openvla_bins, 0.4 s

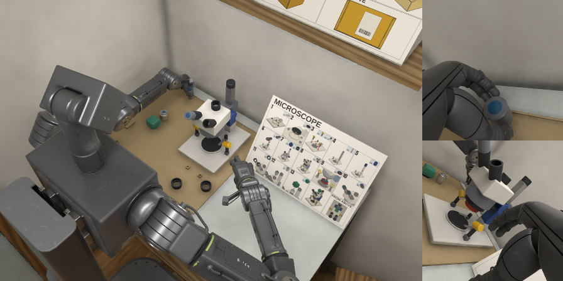R 81 113 1346, -7 24 97, -16 -96 23, 64, tips 12 1 105, 20 77 105, 6 78 106, -8 34 56, -18 33 50. L -90 -211 1747, 35 58 74, 0 78 -62, 38, tips 13 -14 105, 20 -65 105, 5 -64 105, -8 -34 55, -18 -33 50. Base. Camera 1278, 0 -62 -78

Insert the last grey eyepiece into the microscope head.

128 128 128 128 128 128 202 128 128 128 128 128 128 128 128 128 128 128 128 128 128 128 128 128 128 128 128 128 74 128 125 128 128 131 128 128 133 128 128 128 128 128 128 128 128 128 128
